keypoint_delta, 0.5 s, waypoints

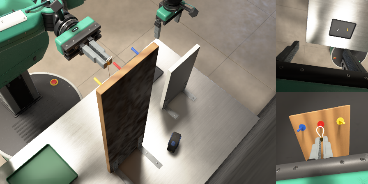R -52 650 439, 72 0 -70, -70 -1 -72, 7. L 161 994 841, 0 100 0, -69 0 -72, 110. Camera 1226, 4 88 48, 100 -4 0

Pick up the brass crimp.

R503500496495499495504499505 L500500500500499500500499500
